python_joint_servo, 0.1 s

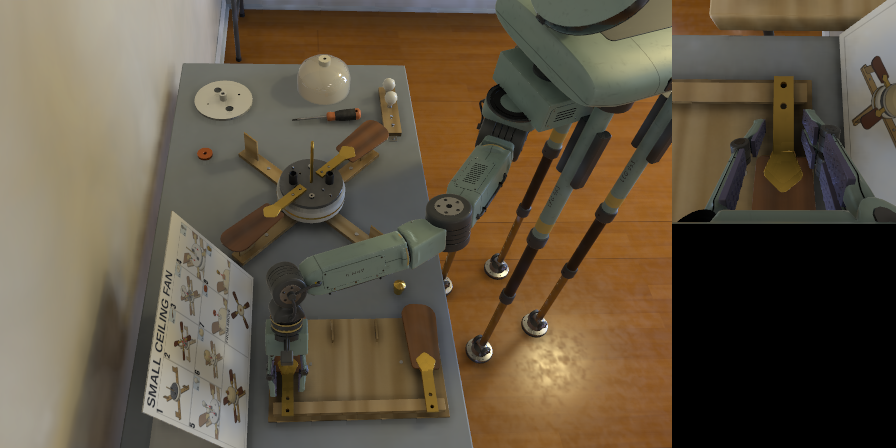R joints -43 98 101 47 101 80 -76, 909 330 812, 15 40 -91, 94 -34 0, 45. Torso joints 585. Base. Camera 1072 824 2042, -27 -54 -79, -92 39 5
arm.servo_j([-0.748, 1.706, 1.769, 0.822, 1.758, 1.398, -1.324])
arm.gripper.move(0.045)
torso.move(0.585)
base.move(0.000, 0.000, 0.000)

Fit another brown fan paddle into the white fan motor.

arm.gripper.move(0.011)
